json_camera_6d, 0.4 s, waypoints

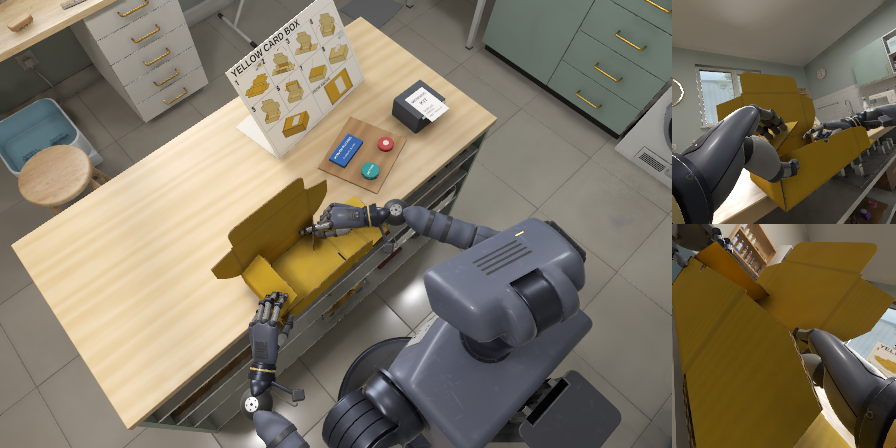R -47 28 1269, -70 37 61, -71 -26 -66, 0, tips 33 77 95, 28 110 121, 6 40 64, -10 37 58, -22 37 54. L -119 208 1104, 35 -55 76, 23 83 50, 53, tips 16 -18 124, 21 -85 125, 4 -87 125, -12 -82 122, -27 -81 111. Base. Camera 2025, -1 -44 -90
{"right": {"position": [-0.047, 0.028, 1.269], "rotation": [0.087, 0.891, -0.445, -0.708, -0.259, -0.657], "gripper": 0.000, "thumb": [0.033, 0.077, 0.095], "index": [0.028, 0.110, 0.121], "middle": [0.006, 0.040, 0.064], "ring": [-0.010, 0.037, 0.058], "little": [-0.022, 0.037, 0.054]}, "left": {"position": [-0.119, 0.208, 1.104], "rotation": [0.908, 0.003, -0.418, 0.228, 0.834, 0.503], "gripper": 0.053, "thumb": [0.016, -0.018, 0.124], "index": [0.021, -0.085, 0.125], "middle": [0.004, -0.087, 0.125], "ring": [-0.012, -0.082, 0.122], "little": [-0.027, -0.081, 0.111]}, "base": [0.000, 0.000, 0.000]}

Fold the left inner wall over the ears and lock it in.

{"right": {"position": [-0.047, 0.033, 1.281], "rotation": [0.089, 0.894, -0.439, -0.724, -0.245, -0.644], "gripper": 0.000, "thumb": [0.033, 0.078, 0.095], "index": [0.027, 0.095, 0.126], "middle": [0.005, 0.040, 0.064], "ring": [-0.010, 0.037, 0.058], "little": [-0.022, 0.037, 0.054]}, "left": {"position": [-0.116, 0.209, 1.117], "rotation": [0.948, 0.014, -0.318, 0.047, 0.982, 0.184], "gripper": 0.042, "thumb": [0.015, -0.021, 0.124], "index": [0.021, -0.076, 0.125], "middle": [0.004, -0.081, 0.125], "ring": [-0.012, -0.082, 0.121], "little": [-0.027, -0.081, 0.109]}, "base": [0.000, 0.000, 0.000]}
